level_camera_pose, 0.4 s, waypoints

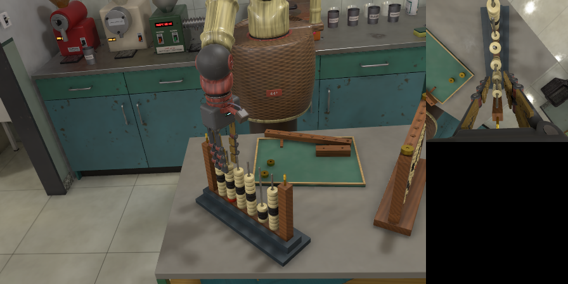R -35 591 818, 1 100 1, -76 1 -66, 35. Base. Camera 781, -7 54 84, 99 12 0
R491648455501600501424501434035 B500500500

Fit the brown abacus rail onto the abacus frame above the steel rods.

R492635456501600501425501434039
